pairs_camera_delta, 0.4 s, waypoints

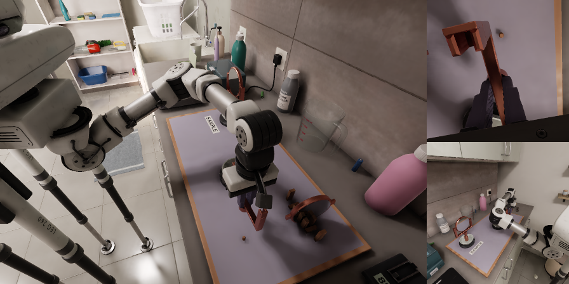R 79 146 509, 0 74 67, -94 23 -25, 14. Base. Camera 572, -1 -74 -67

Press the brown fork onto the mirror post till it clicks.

position x=+3 y=-108 z=+50 rotation rx=+0.0 ry=+1.0 rz=+0.7 grip=-14 | base forward=+0 left=+0 turn_left=+0.0
